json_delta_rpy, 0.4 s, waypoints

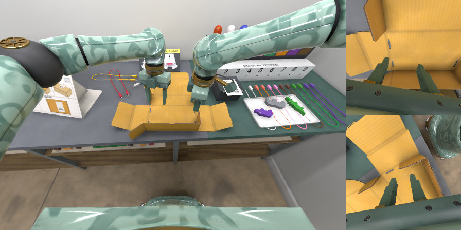R 485 -97 108, 2 -2 -100, -95 30 -3, 28. L 531 70 89, -25 3 -97, -26 -97 3, 60. Base. Head 0 54. Camera 179 0 470, 58 0 -81, 0 -100 0

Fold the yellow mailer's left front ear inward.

{"right": {"position": {"x": 26.9, "y": -9.9, "z": 0.9}, "rotation": {"roll": -0.5, "pitch": 1.0, "yaw": -17.0}}, "left": {"position": {"x": -19.3, "y": 17.5, "z": 10.7}, "rotation": {"roll": -1.3, "pitch": -1.8, "yaw": -12.6}}}
